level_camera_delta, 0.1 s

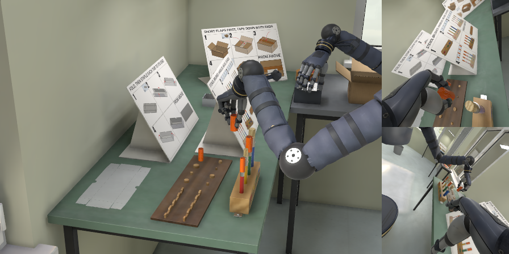R 443 595 1801, -12 98 -16, -58 -21 -79, 96, tips 15 -12 123, 21 106 124, 4 106 125, -13 107 122, -28 104 102. L 138 626 1551, -1 100 1, 42 1 -91, 17, tips 15 -32 124, 24 -63 125, 7 -64 125, -11 -43 56, -22 -42 51. Base. Camera 1618, 0 38 92, 100 0 0

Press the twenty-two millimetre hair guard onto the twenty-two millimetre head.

R500500500500500500500 L540467483499500499485t503474489i497514495m498514494r500500500l501500501 B500500500
